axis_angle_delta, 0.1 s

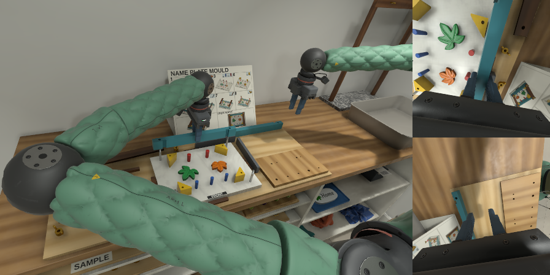R 683 -126 181, 0 0 -100, -100 -4 0, 33. L 680 315 118, 0 0 -100, 100 3 0, 21. Camera 26 570 647, 73 -33 -60, -35 -93 9

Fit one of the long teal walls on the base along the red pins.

right position: 0.0 0.0 0.0
left position: -0.1 0.1 -0.3; rotation: -0.12 0.12 0.99 0.5; gripper: 0.0
